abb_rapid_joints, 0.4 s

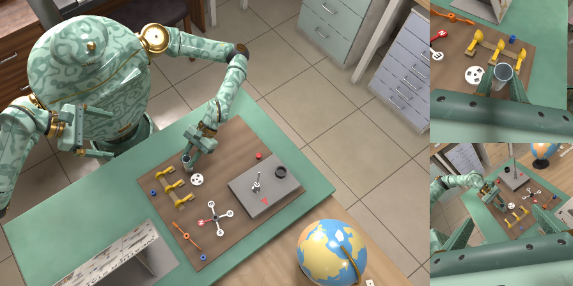R joints 112 42 -40 124 -109 104 0, 415 -84 387, 38 67 -64, 85 -52 -4, 110. L joints 72 54 -60 120 -101 63 -45, 484 89 84, 11 -77 -63, -99 -14 0, 29. Torso joints 195. Camera 961 -114 1201, -37 26 -89, 62 78 -4
T_ROB_R: MoveAbsJ [112.3,42.2,-39.7,124.2,-109.0,104.0,0.5], vmax, fine, tool0;
T_ROB_R: g_MoveTo 110.0;
T_ROB_L: MoveAbsJ [71.6,54.1,-60.5,119.8,-100.9,62.8,-45.1], vmax, fine, tool0;
T_ROB_L: g_MoveTo 28.7;
Set_torso [195.4];

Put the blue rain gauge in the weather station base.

T_ROB_L: MoveAbsJ [75.5,55.2,-58.0,118.5,-98.6,66.5,-44.5], vmax, fine, tool0;
T_ROB_L: g_MoveTo 19.8;
